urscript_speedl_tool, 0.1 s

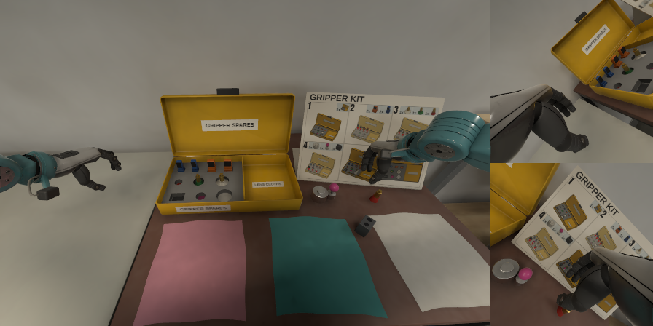R 359 378 385, -1 100 0, 14 0 99, 36, tips 15 21 125, 21 72 126, 4 72 125. L -387 378 373, 8 96 26, -26 27 -93, 50, tips 15 -14 125, 21 -79 126, 4 -80 126. Base. Head -14 41. Camera 495, 0 66 75, 100 0 0

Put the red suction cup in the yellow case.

speedl(in_tool([-0.163, 0.016, 0.077, -0.01, -0.04, 0.22]), a=5) # right
rq_move(160) # right
set_thumb([0.000, 0.000, 0.000]) # right
set_index([0.000, 0.000, 0.000]) # right
set_middle([0.000, 0.000, 0.000]) # right
speedl(in_tool([0.000, 0.000, 0.000, 0.00, 0.00, 0.00]), a=5) # left
rq_move(122) # left
set_thumb([0.000, 0.000, 0.000]) # left
set_index([0.000, 0.000, 0.000]) # left
set_middle([0.000, 0.000, 0.000]) # left
set_base([0.000, 0.000, 0.00])
set_head([0.00, 0.00])
